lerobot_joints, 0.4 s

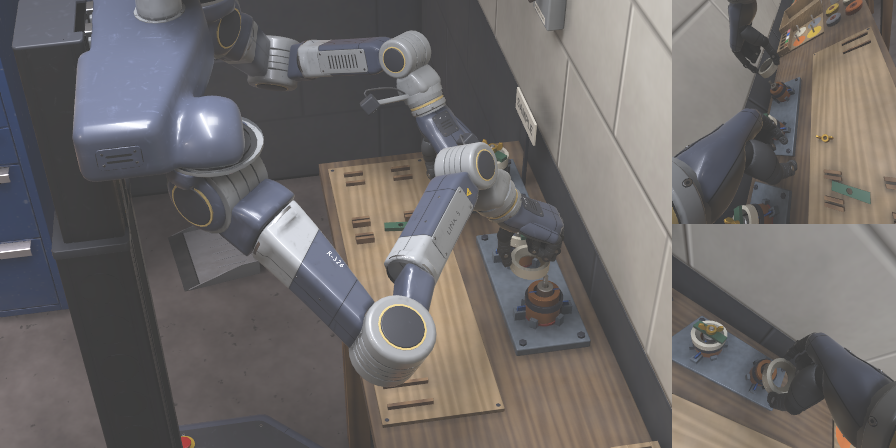R joints 42 65 -84 100 37 -76 58, 536 -126 141, -1 5 -100, 100 0 -1, 35, tips 16 13 124, 15 81 126, 6 45 63, -10 43 56, -22 42 51. L joints 52 47 -77 104 61 -73 -21, 454 96 115, 2 0 -100, -50 87 -1, 16, tips 15 -25 125, 16 -69 126, 6 -44 74, -9 -40 66, -22 -39 59. Torso joints 608. Base. Camera 112 -1357 1299, 8 76 -64, 99 -14 -5
{"right_j1.pos": 41.5, "right_j2.pos": 65.0, "right_j3.pos": -84.3, "right_j4.pos": 100.4, "right_j5.pos": 37.1, "right_j6.pos": -76.5, "right_j7.pos": 57.8, "right_grip.pos": 36, "right_thumb_x.pos": 15.8, "right_thumb_y.pos": 12.9, "right_thumb_z.pos": 124.2, "right_index_x.pos": 15.2, "right_index_y.pos": 81.2, "right_index_z.pos": 125.6, "right_middle_x.pos": 6.4, "right_middle_y.pos": 44.6, "right_middle_z.pos": 62.7, "right_ring_x.pos": -10.1, "right_ring_y.pos": 43.0, "right_ring_z.pos": 55.9, "right_little_x.pos": -21.8, "right_little_y.pos": 41.8, "right_little_z.pos": 50.8, "left_j1.pos": 52.3, "left_j2.pos": 47.2, "left_j3.pos": -77.5, "left_j4.pos": 104.2, "left_j5.pos": 61.0, "left_j6.pos": -72.7, "left_j7.pos": -20.7, "left_grip.pos": 17, "left_thumb_x.pos": 15.1, "left_thumb_y.pos": -24.8, "left_thumb_z.pos": 124.6, "left_index_x.pos": 15.6, "left_index_y.pos": -68.6, "left_index_z.pos": 125.7, "left_middle_x.pos": 6.5, "left_middle_y.pos": -43.8, "left_middle_z.pos": 74.3, "left_ring_x.pos": -9.5, "left_ring_y.pos": -40.1, "left_ring_z.pos": 66.5, "left_little_x.pos": -21.5, "left_little_y.pos": -39.1, "left_little_z.pos": 59.5, "t1.pos": 608.3, "forward.pos": 0.0, "left.pos": 0.0, "turn_left.pos": 0.0}

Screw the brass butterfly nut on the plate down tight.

{"right_j1.pos": 38.4, "right_j2.pos": 61.0, "right_j3.pos": -87.9, "right_j4.pos": 90.3, "right_j5.pos": 32.2, "right_j6.pos": -67.4, "right_j7.pos": 57.4, "right_grip.pos": 21, "right_thumb_x.pos": 17.1, "right_thumb_y.pos": 31.2, "right_thumb_z.pos": 121.5, "right_index_x.pos": 16.7, "right_index_y.pos": 62.7, "right_index_z.pos": 123.3, "right_middle_x.pos": 6.4, "right_middle_y.pos": 44.6, "right_middle_z.pos": 62.6, "right_ring_x.pos": -10.2, "right_ring_y.pos": 43.2, "right_ring_z.pos": 55.5, "right_little_x.pos": -21.5, "right_little_y.pos": 41.8, "right_little_z.pos": 50.9, "left_j1.pos": 61.2, "left_j2.pos": 49.6, "left_j3.pos": -80.9, "left_j4.pos": 101.9, "left_j5.pos": 83.2, "left_j6.pos": -83.6, "left_j7.pos": -58.2, "left_grip.pos": 17, "left_thumb_x.pos": 14.5, "left_thumb_y.pos": -24.5, "left_thumb_z.pos": 124.9, "left_index_x.pos": 15.5, "left_index_y.pos": -68.7, "left_index_z.pos": 125.7, "left_middle_x.pos": 6.4, "left_middle_y.pos": -43.7, "left_middle_z.pos": 73.9, "left_ring_x.pos": -9.5, "left_ring_y.pos": -40.1, "left_ring_z.pos": 66.6, "left_little_x.pos": -21.2, "left_little_y.pos": -39.0, "left_little_z.pos": 59.0, "t1.pos": 607.5, "forward.pos": -0.2, "left.pos": 0.0, "turn_left.pos": 0.0}
